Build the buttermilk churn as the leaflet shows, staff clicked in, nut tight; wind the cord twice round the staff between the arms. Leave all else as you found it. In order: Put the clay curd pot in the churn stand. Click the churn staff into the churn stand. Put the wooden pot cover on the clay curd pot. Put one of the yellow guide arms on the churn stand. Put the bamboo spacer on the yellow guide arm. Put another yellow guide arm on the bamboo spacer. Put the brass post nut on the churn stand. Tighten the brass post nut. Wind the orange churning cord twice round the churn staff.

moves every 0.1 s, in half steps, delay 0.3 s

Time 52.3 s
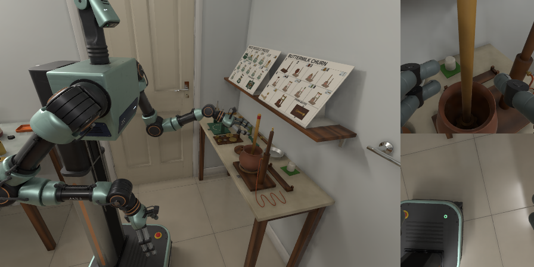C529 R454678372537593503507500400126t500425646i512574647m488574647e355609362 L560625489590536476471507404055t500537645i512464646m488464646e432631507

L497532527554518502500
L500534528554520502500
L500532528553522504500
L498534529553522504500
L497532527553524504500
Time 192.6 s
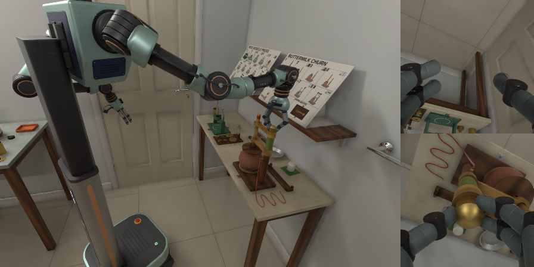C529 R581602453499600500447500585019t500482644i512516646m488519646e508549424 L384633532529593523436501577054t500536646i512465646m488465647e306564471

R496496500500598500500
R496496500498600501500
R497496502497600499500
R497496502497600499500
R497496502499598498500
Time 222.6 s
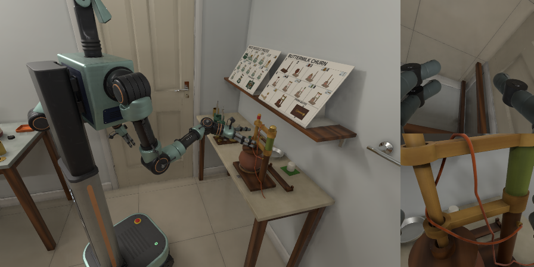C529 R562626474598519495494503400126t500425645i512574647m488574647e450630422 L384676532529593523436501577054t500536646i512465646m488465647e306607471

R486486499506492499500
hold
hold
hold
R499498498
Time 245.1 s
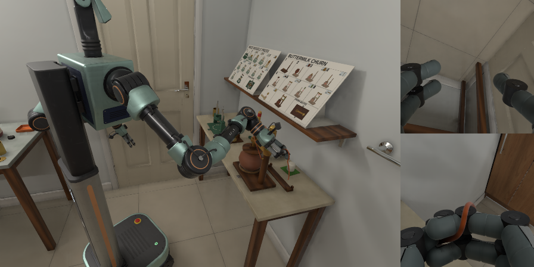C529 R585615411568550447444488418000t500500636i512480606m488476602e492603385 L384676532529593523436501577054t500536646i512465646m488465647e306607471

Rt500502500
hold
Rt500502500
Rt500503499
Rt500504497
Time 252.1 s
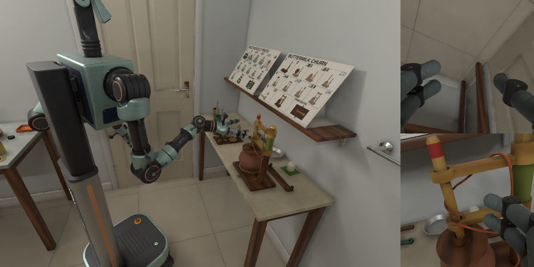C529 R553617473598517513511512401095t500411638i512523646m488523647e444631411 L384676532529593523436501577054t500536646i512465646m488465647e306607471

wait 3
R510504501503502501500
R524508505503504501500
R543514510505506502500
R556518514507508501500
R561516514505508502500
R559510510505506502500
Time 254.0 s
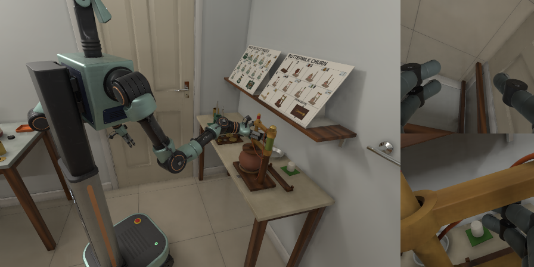C529 R584622478598517507504518402096t500410637i512523646m488523647e470625419 L384676532529593523436501577054t500536646i512465646m488465647e306607471

hold
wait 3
Ri500485499m500484498
Ri500478491m500478491
Ri500478491m500478491
Ri500479489m500479489
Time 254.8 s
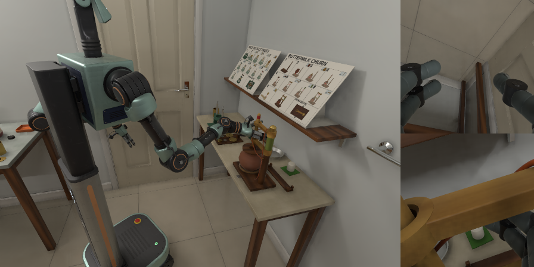C529 R585622478598517507504518402095t500410637i512523646m488522646e471625420 L384676532529593523436501577054t500536646i512465646m488465647e306607471

Ri500481487m500481487
Ri500483486m500485487
Ri500489488m500490489
Rt500501501i500493490m500495491
Rt500503502i500496492m500497492
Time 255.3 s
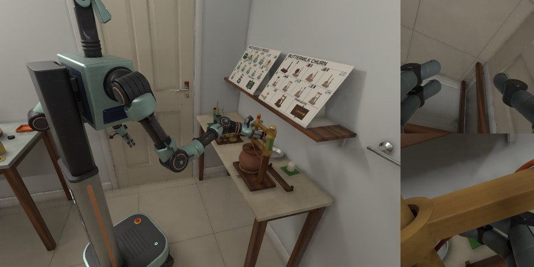C529 R585622478598517507504518402062t500410638i512490631m488489631e471625420 L384676532529593523436501577054t500536646i512465646m488465647e306607471

Rt500503501i500498492m500498492
Ri500499492m500498492
Ri500499492m500499492
Ri500499492m500499495
hold
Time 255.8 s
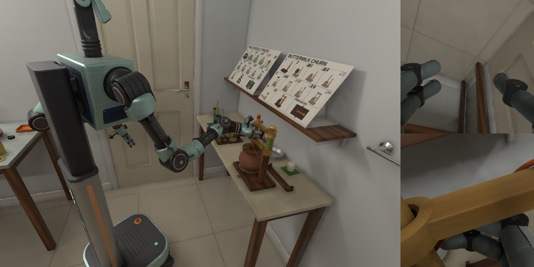C529 R585622478598517507504518402050t500413639i512480616m488481617e471625420 L384676532529593523436501577054t500536646i512465646m488465647e306607471

R495496496500498500500
R491494492499496498500
R485496486499490498500
R477496483500486500500
R468496484500480500500
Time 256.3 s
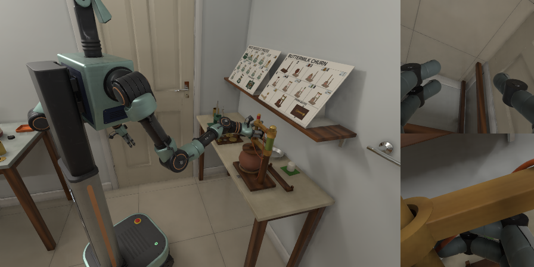C529 R585622478598517508505518402050t500413638i512479607m488480612e471625418 L384676532529593523436501577054t500536646i512465646m488465647e306607471

R462498489500476500500
R458500491500478500500
R455500493500480500500
R450502494500482500500
R449502495500484500500i500500499
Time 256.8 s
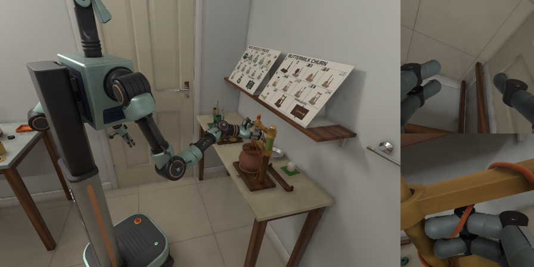C529 R578622475596517524521517404050t500413638i512479607m488480611e468625403 L384676532529593523436501577054t500536646i512465646m488465647e306607471

R450502494502486499500
R458500494502488499500
R468500495500492500500
R478498498500494500500
hold
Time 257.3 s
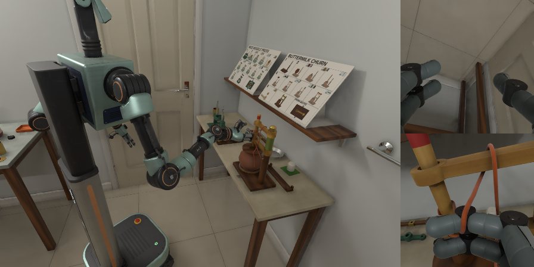C529 R566623474591517537535518408050t500413638i512479608m488480611e463624390 L384676532529593523436501577054t500536646i512465646m488465647e306607471

hold
hold
R496498498
hold
hold
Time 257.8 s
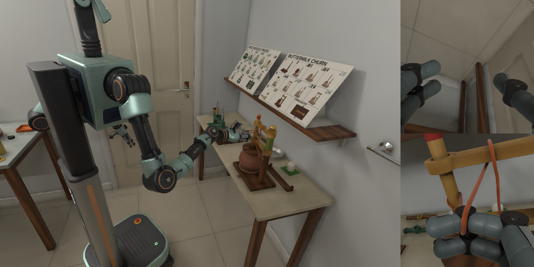C529 R562623474590517541538518409050t500413638i512479607m488480611e462623388 L384676532529593523436501577054t500536646i512465646m488465647e306607471

Rt500507504
hold
Rt500512506
Rt500532511
Rt500532510
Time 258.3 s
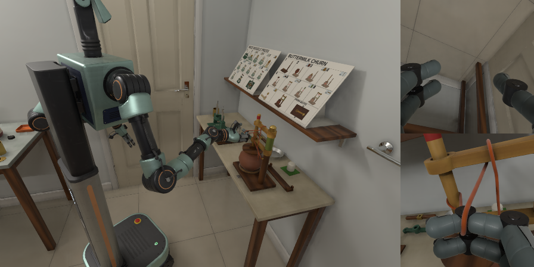C529 R562623474590517541538518409047t500416641i512479607m488480611e462623387 L384676532529593523436501577054t500536646i512465646m488465647e306607471

Rt500533507
Rt500533502
Rt500529500
Rt500521498
Rt500512498
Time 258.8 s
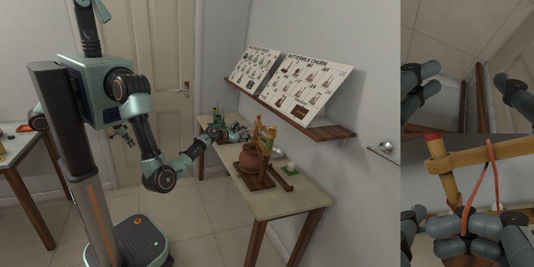C529 R562623474590517541538518409007t500455653i512479607m488480611e462623387 L384676532529593523436501577054t500536646i512465646m488465647e306607471

Rt500507498
Rt500505498
Rt500505498
R498498501498500501500t500505498
R494500506494500506500t500505498
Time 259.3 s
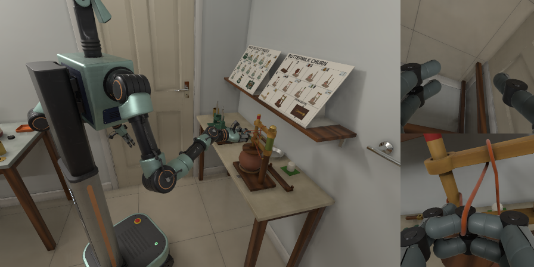C529 R562623474590517541538518409000t500482651i512479607m488480611e462623387 L384676532529593523436501577054t500536646i512465646m488465647e306607471

R487504514487498514500t500505498
R477508524476494527500t500505498
R467512535468492537500t500504498
R456514543467490544500t500504497
R449514547470490549500t500504497
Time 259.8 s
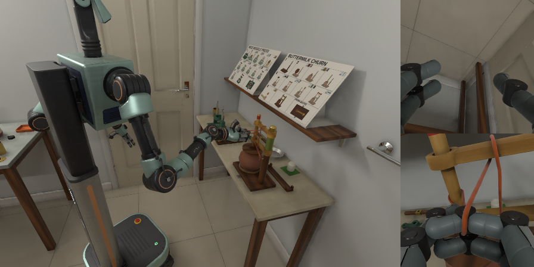C529 R560625476588526540537514408000t500487649i512480607m488480611e463624391 L384675532529593523436501577054t500536646i512465646m488465647e306607471

R439512551477490550500t500505497
R436512553486494549500t500505497
R436510553498496545500t500505497
R439504555506498538500t500505497
R448504559512498533500t500505496
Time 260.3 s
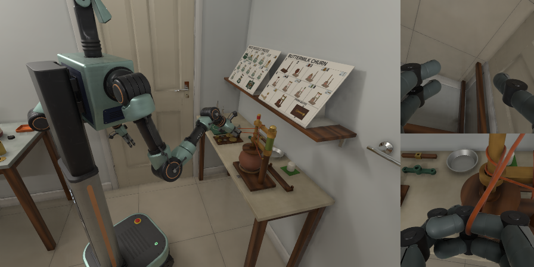C529 R547630488565568535541508409000t500490646i512480607m488480610e465627416 L384676532529593523436501577054t500536646i512465646m488465647e306607471

R456502569517498530500t500505496
R473500575517500527500t500506496
R486500581518500524500t500506496
R496504583517500525500t500506495
R496512578515498526500t500506495
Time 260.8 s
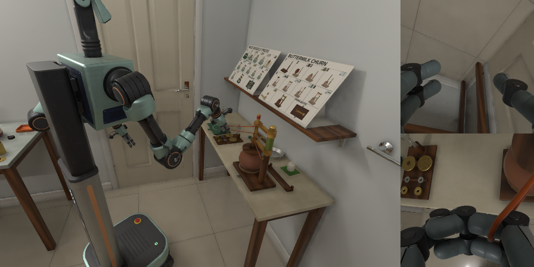C529 R533632505539581543538528412000t500494641i512480606m488480610e464626433 L384676532529593523436501577054t500536646i512465646m488465647e306607471

R489524570514496524500t500506495
R479538565511494524500
R469550550508492523500
R462556538506492522500
R458562531504494523500
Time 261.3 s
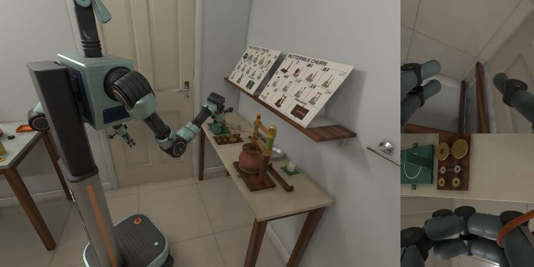C529 R531636526519582554530547417000t500498637i512479605m488481609e468620444 L384676532529593523436501577054t500536646i512465646m488465647e306607471

R457566529502494524500
R458566528499492523500t500503499
R460566532499492523500
R463566532498492522500
R465566531496494521500
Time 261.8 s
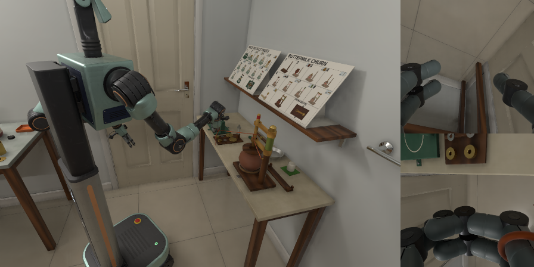C529 R520653536497582557524556421000t500499637i512479605m488481609e467619448 L384676532529593523436501577054t500536646i512465646m488465647e306607471

R467562530495494519500
R470556528497496515500
R476542523499498510500
R481528515498498505500
R491510508
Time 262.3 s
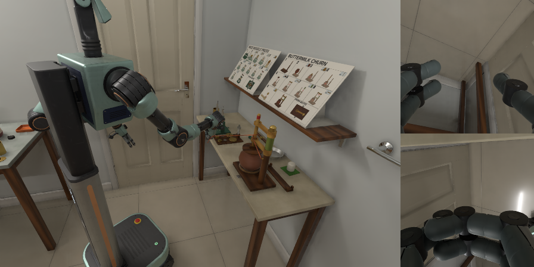C529 R511670544477581554519558420000t500498637i512479605m488481609e471613456 L384676532529593523436501577054t500536646i512465646m488465647e306607471

R497500502
hold
hold
hold
hold
